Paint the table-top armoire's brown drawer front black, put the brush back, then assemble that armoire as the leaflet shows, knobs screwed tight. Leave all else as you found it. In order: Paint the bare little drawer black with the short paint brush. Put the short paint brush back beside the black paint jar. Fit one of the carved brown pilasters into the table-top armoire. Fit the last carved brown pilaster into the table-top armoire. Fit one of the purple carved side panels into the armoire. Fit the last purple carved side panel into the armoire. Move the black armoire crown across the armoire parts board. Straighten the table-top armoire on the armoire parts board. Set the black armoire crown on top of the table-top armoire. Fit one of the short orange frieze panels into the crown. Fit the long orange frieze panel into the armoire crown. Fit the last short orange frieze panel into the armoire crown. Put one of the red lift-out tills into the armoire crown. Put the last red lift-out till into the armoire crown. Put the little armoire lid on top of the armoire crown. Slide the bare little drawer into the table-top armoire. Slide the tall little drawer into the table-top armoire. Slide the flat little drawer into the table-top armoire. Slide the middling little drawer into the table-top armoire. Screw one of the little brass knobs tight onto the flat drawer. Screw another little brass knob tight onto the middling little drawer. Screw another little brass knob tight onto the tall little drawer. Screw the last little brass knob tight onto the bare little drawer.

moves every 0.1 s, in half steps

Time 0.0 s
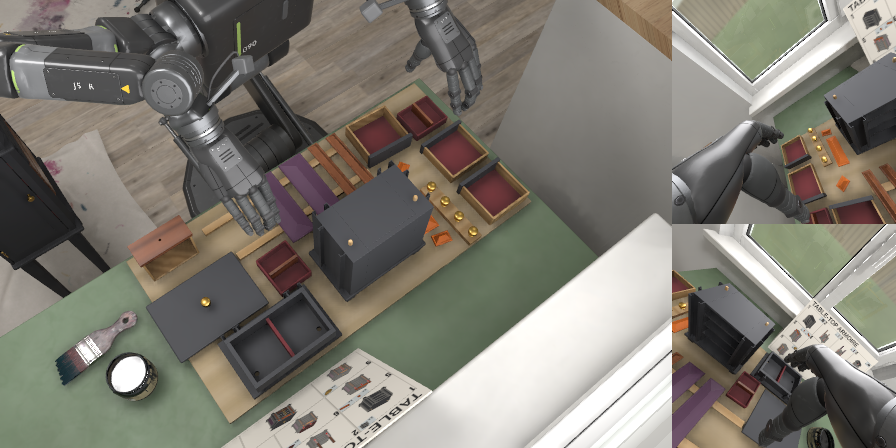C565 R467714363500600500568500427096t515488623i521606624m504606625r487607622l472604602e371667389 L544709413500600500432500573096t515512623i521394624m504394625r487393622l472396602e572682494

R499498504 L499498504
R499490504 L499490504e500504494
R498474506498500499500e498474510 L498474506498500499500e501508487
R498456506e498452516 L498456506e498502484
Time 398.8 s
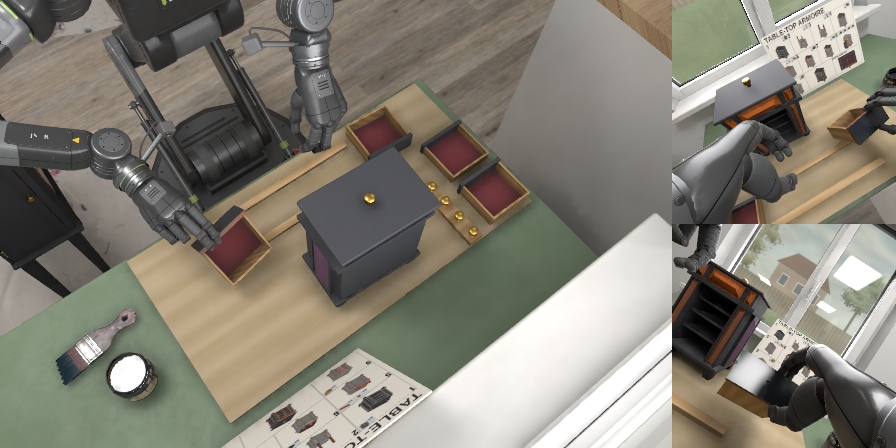C565 R445746359556571457548430446042t515516625i524574625m507574625r490542557l479538554e333699387 L485724397472596495446489583024t515473624i524434626m506433626r491460566l479461560e537662481

R538506549464504468500 L453518499502498501500
R538504556463506469500 L479508502
R539504562465510471500
R539504565465514473500 L500498503
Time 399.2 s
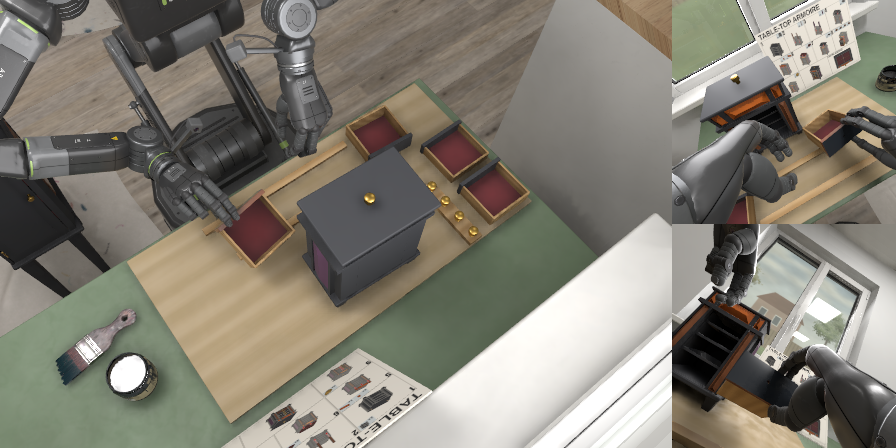C565 R454747370565545439528411465042t515516625i524574625m507574625r490542557l479538554e346713382 L481726397472596496445488583024t515473624i524434626m506433626r491460566l479461560e535662477

R543502570464518475500e605592494
R546500575467522477500e614592506
R548498579470522480500e606596525
R552496577478518486500e585596544
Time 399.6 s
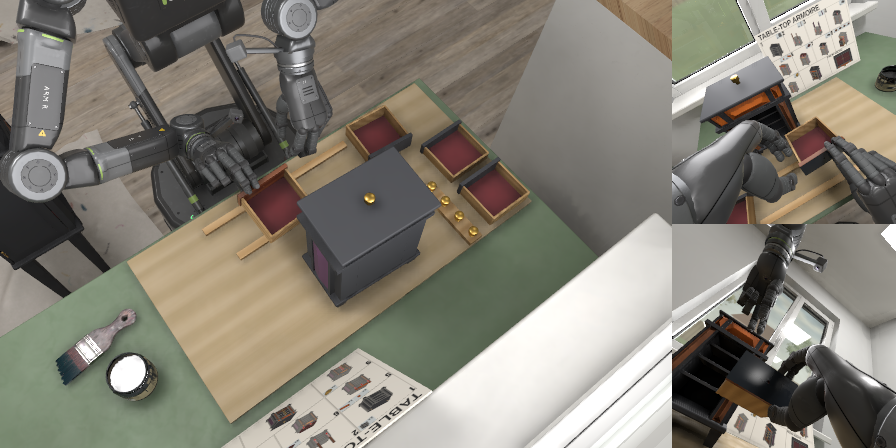C565 R463746385560519422510402484042t515516625i524574625m507574625r490542557l479538554e368732383 L481726396472596496446488583024t515473624i524434626m506433626r491460566l479461560e534662476

R551496571484514491500e563588553
R543494555492508494500e544566548
R533494540e525546537
R517496520e510524520
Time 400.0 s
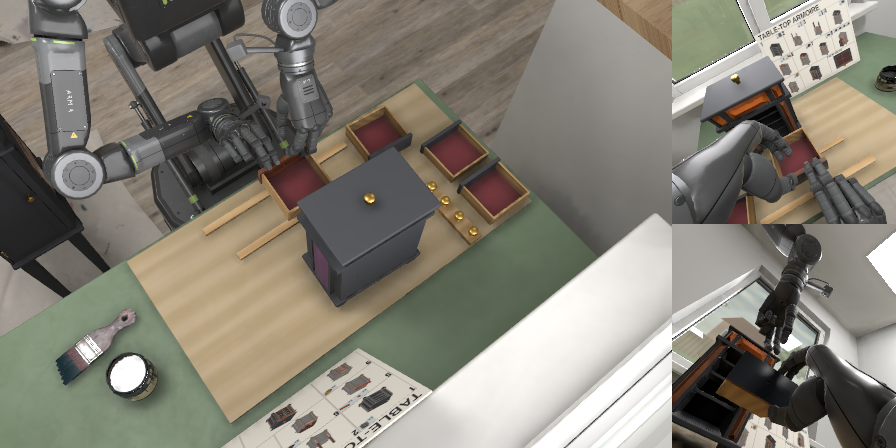C565 R472745395556514418506401488042t515516625i524574625m507574625r490542557l479538554e378747393 L481726397472596496446488583024t515473624i524434626m506433626r491460566l479461560e534662476

hold
hold
hold
hold
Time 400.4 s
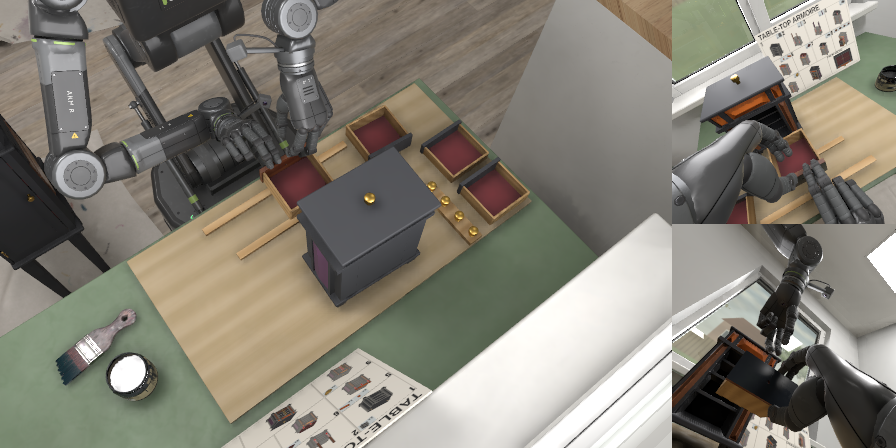C565 R472746395556514419506401488042t515516625i524574625m507574625r490542557l479538554e379748394 L481726397472596496446488583024t515473624i524434626m506433626r491460566l479461560e534662476

R500496503 L495520504e498504493
L492542504502498501500e498516486
L491550506e499522484
L492546504e500520487
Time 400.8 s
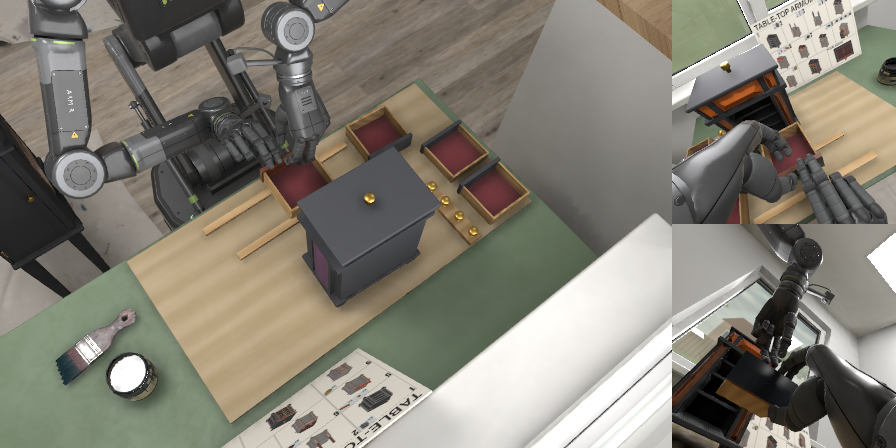C565 R472745395557514419507401488042t515516625i524574625m507574625r490542557l479538554e379748394 L480734397472596496445487582024t515473624i524434626m506433626r491460566l479461560e534665474

L493536502
L495532504
L495526504
L495522504
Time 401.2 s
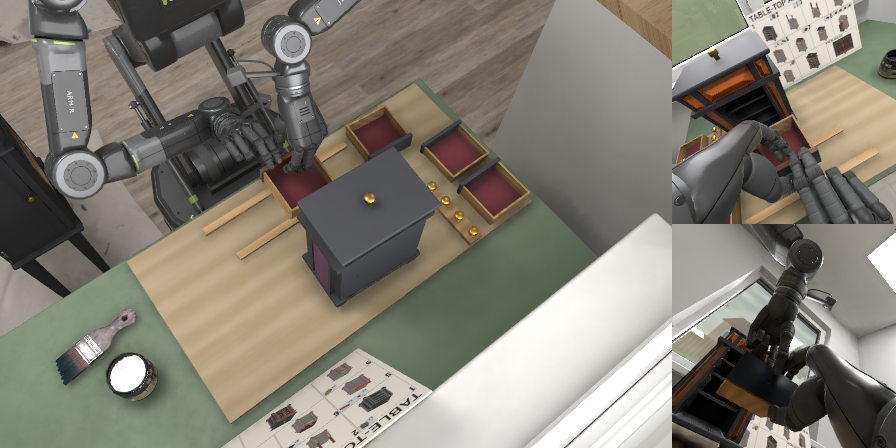C565 R472745395557514419507401488042t515516625i524574625m507574625r490542557l479538554e379748394 L478741397472596496445487582024t515473624i524434626m506433626r491460566l479461560e534668472

L498512503
R499498502
hold
hold
Lt500496501i500507500m500506500
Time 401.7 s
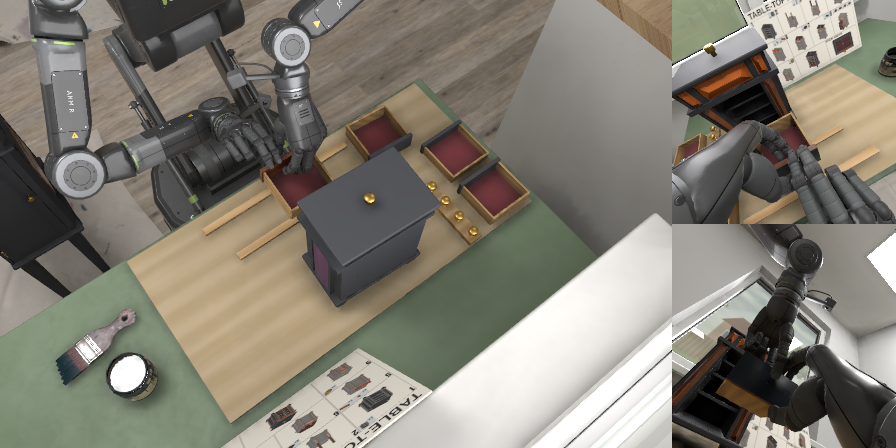C565 R472745395557514419506401488042t515516625i524574625m507574625r490542557l479538554e379748394 L478742397472596496445487582024t515473624i524434626m506433626r491460566l479461560e534670472

hold
Lt500495500i500507499
Lt500494499i500507499m500506499
Lt500494500i500507500m500506500
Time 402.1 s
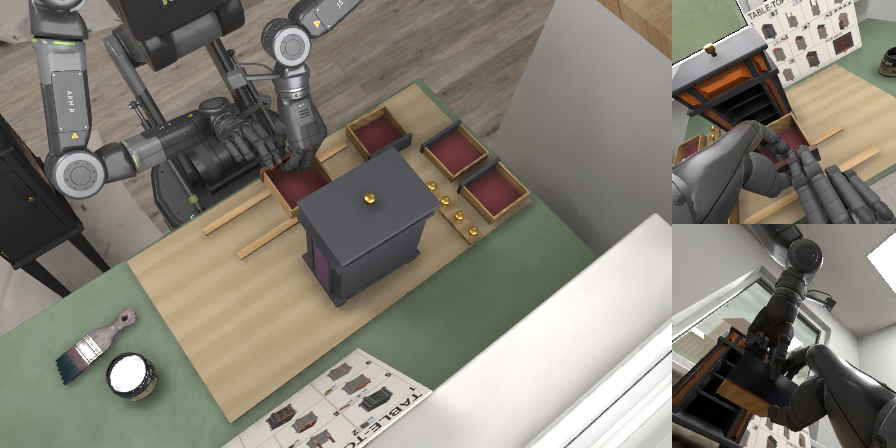C565 R472745395557514419507401488042t515516625i524574625m507574625r490542557l479538554e379748394 L478742397472596496445487582010t515467624i524443626m506441625r491460566l479461560e534670472

Li500505500
Lt500496500i499499499m500505500
Lt500500499m500506500
Lt500492497i499507498m500503498
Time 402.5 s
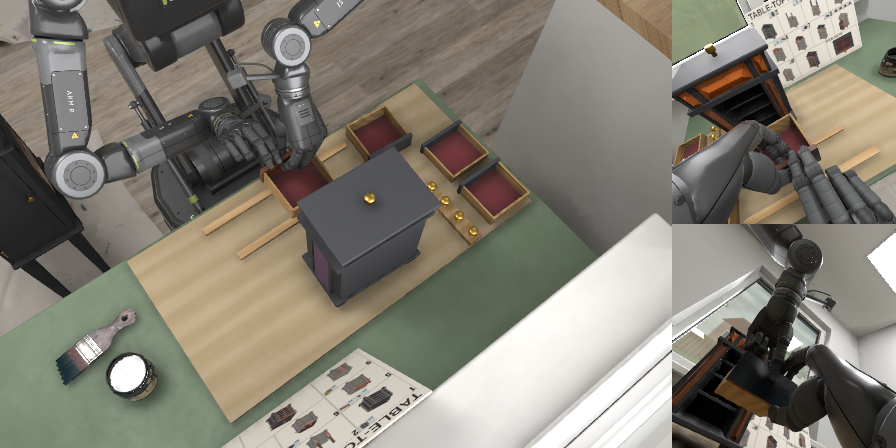C565 R472745395557514419507401488042t514516625i524573625m507574625r490542557l479538554e379748394 L478742397472596496445487582006t515465625i523443625m507446626r491460566l479461560e534670472

Lt502480493i498513497m499508495r500499498l500500498
Lt503469487i497517494m499512492r500500497l501500497
Lt503468486i496517493m499514492
Li495518492r500500497l501499497
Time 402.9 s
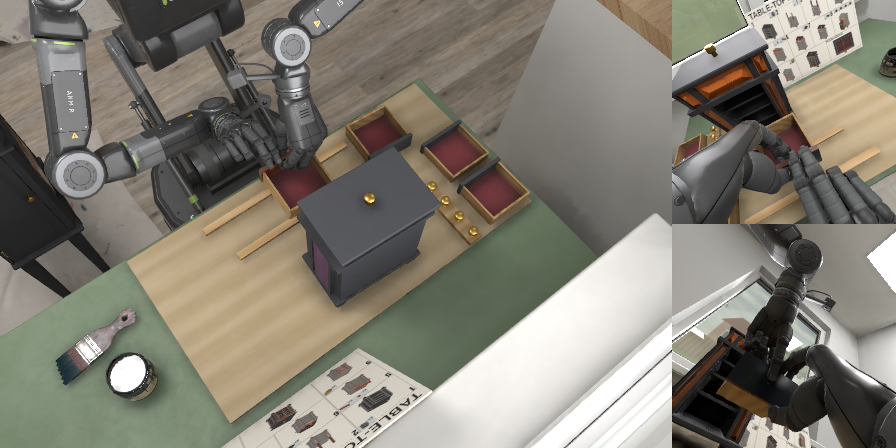C565 R472745395557514419506401488042t514516625i524573625m507574625r490542557l479538554e379748394 L479742397472596496445487582002t516463624i526446626m510446625r491460563l479461557e534670472

Lr500500497
Ll500500498
Lt504469485r499500497l500500498
hold
Lr500499497l500499498
hold
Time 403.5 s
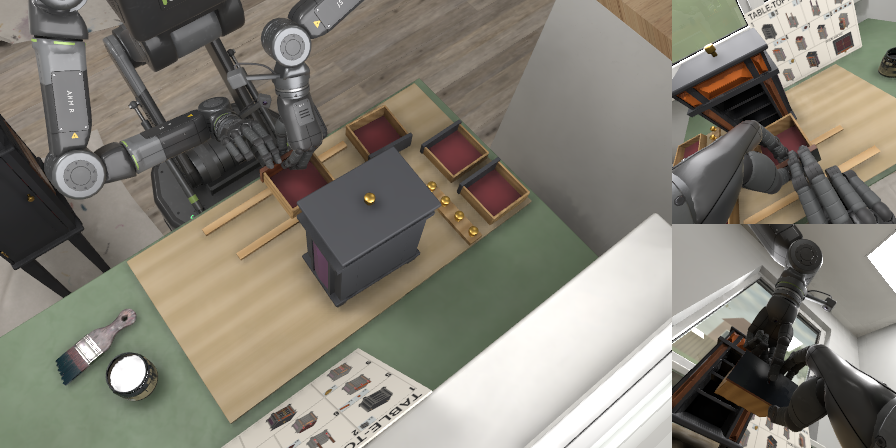C565 R472745395557514419507401488042t514516625i524573625m507574625r490542557l479538554e379748394 L478742397472596496445487582002t516463624i520446626m509446625r490460558l479459553e534670472

Lr500499498l500499498
hold
Lm496514492r499499499l501502501
Li500514494
hold
Ll501501502
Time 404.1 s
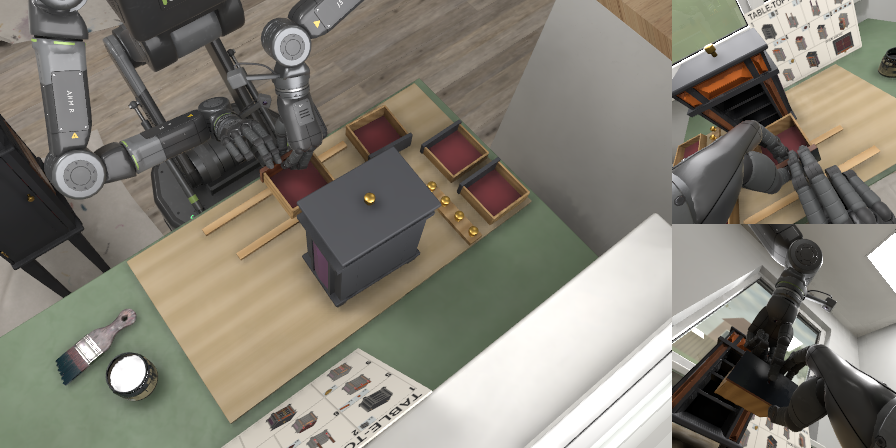C565 R472745395557514419507401488042t514516625i524573625m507574625r490542557l479538554e379748394 L478742397472596496445487582002t516462624i522445626m508446625r490459557l479461553e534670472

Lt503470486i498515494
hold
hold
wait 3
Rt501513499i499494499m500494499
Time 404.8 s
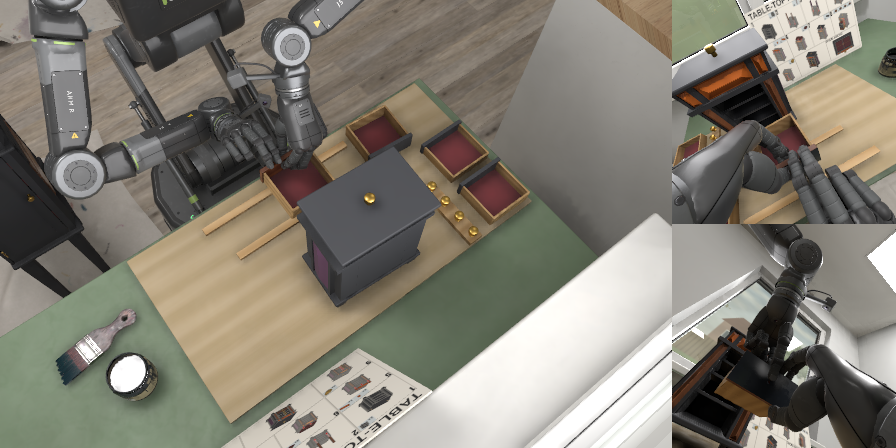C565 R472745395557514419507401488042t514516625i524573625m507574625r490542557l479538554e379748394 L478742397472596496445487582002t516462624i522445626m508446625r490458557l479462554e534670472

Rt501500500i500499500m500499500
Rt500499500i500501500m500501500
Rt500499500i500502500m500502500
Rt500499500i500503500m500503500
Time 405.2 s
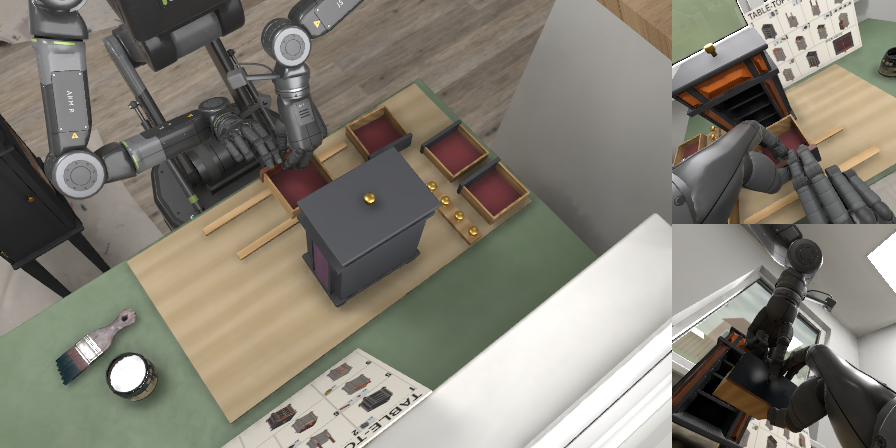C565 R472745395557514419506401488047t515513625i524575625m507576626r490542557l479538554e379748394 L478742397472596496445487582002t516462624i522445626m508446625r490458557l479462554e534670472

Rt500498500i500503500m500503500
Rt500493500i500509500m500508500r500499502l500500502
Rt500494499r500499506l500500503
Rt500497500
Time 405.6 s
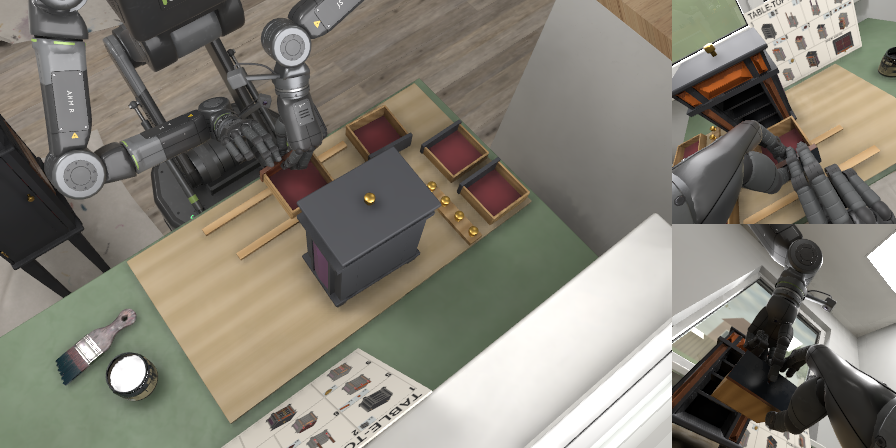C565 R472745395557513419506401488061t514507624i524583626m507583626r490540560l479538556e379748394 L478742397472596496445487582002t516462624i522445626m508446625r490458557l479462554e534670472

Rt500501500
Rr500500502l500500502
Rr500500502
Rr500500502
Rr500500502l500501501
Rr500500502
Rl500501501
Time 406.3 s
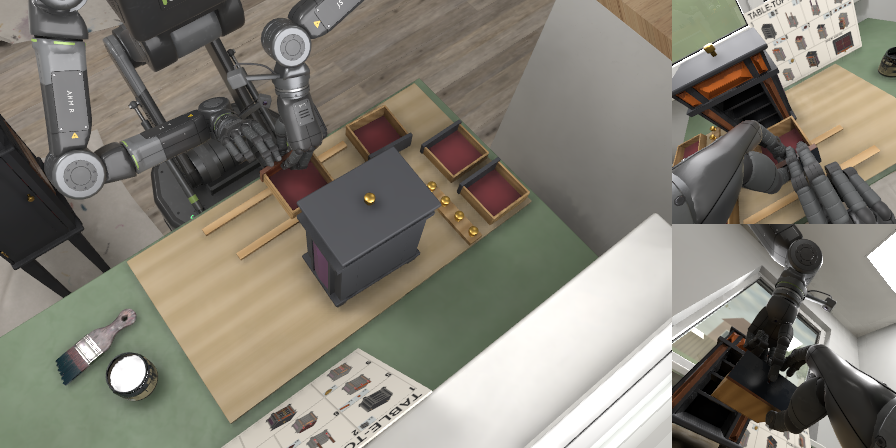C565 R472745395557513419506401488060t515509625i524584625m507584626r490540566l478539559e379748394 L478742397472596496445487582002t516462624i522445626m508446625r490458557l479462554e534670472

hold
hold
R486494522
R470492543
R462490554e474524528
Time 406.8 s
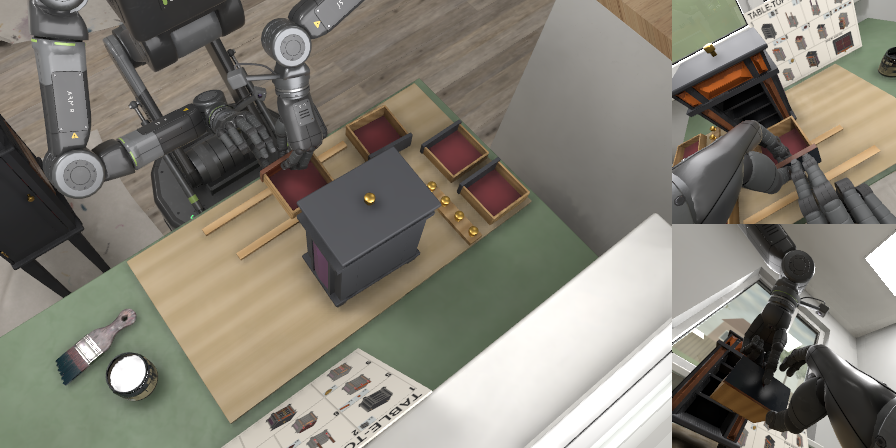C565 R468745401557514419507401488060t515509625i524584625m507584626r490540566l478539559e377749395 L478742397472596496445487582002t516462624i522445626m508446625r490458557l479462554e534670472

R464488548e470524530
R471482518 L499498502
R477472480 L502502501497500500500
R480458440500500503500 L520524500491504498500
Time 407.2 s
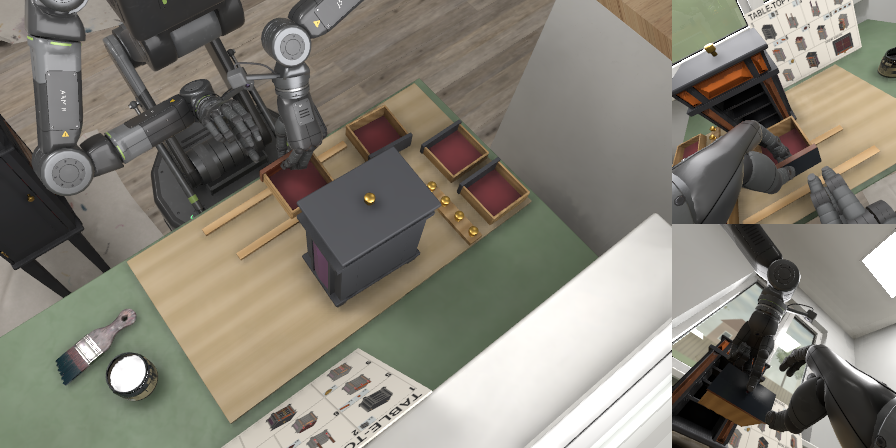C565 R462740401557514419507401488060t515509625i524584625m507584626r490540566l478539559e371751397 L479743397472596495445488583002t516462624i522445626m508446625r490458557l479462554e534670472

R480448414504500505500 L541548499484510498500
R481442403505500506500e443424449 L554562498476514492500
R483440397507498510500e441414453 L558560496471516485500
R484438392509498514500e437408460 L546546495476512485500
